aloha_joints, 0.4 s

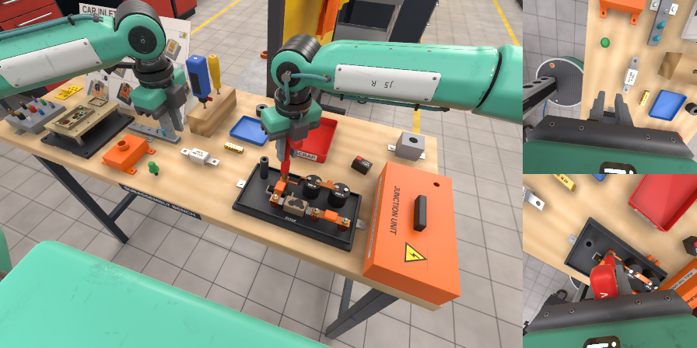R joints 100 5 -98 90 -80 83 -138, 528 102 133, -1 0 -100, 66 -75 0, 21. L joints 96 70 -87 119 96 -96 -44, 483 354 169, 0 0 -100, 100 -6 0, 18. Torso joints 659. Base. Camera 128 27 545, 60 20 -77, 32 -95 0
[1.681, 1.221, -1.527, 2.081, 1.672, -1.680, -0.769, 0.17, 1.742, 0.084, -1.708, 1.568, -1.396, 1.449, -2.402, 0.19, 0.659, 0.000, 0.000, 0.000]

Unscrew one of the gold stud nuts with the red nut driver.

[1.681, 1.220, -1.527, 2.081, 1.672, -1.680, -0.768, 0.17, 1.795, 0.073, -1.769, 1.570, -1.347, 1.396, -1.442, 0.00, 0.659, 0.000, 0.000, 0.000]
